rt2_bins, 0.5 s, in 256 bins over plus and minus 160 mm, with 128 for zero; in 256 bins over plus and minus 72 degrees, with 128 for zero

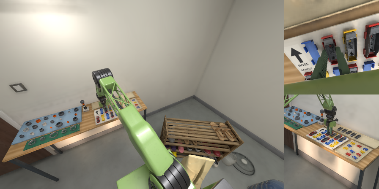R 1000 188 18, 0 0 -100, 0 -100 0, 25. Base. Camera 17 156 930, 71 -36 -61, -45 -89 0

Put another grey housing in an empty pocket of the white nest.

0 128 128 127 128 128 128 166 128 128 128
